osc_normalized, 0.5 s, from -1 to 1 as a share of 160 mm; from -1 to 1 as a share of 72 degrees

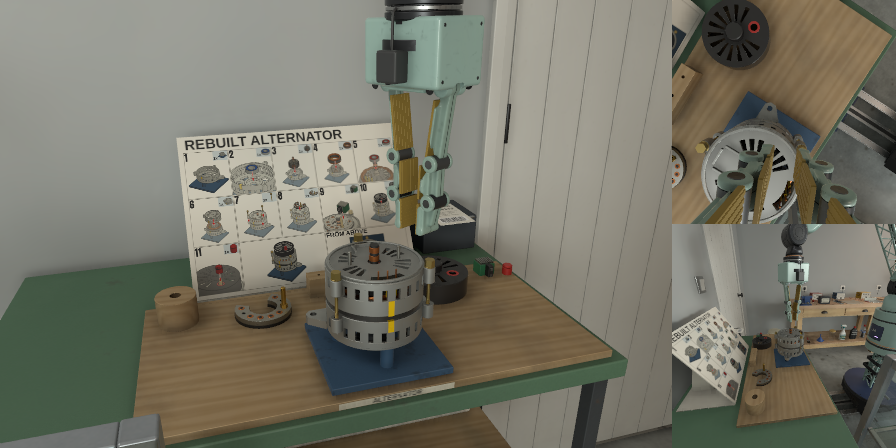R 868 220 227, -1 0 -100, -91 -41 1, 24. Camera 245 492 470, 90 -23 -36, -26 -97 -2

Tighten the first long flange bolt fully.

[0.129, 0.076, 0.033, 0.001, 0.000, 0.604, 0.73]
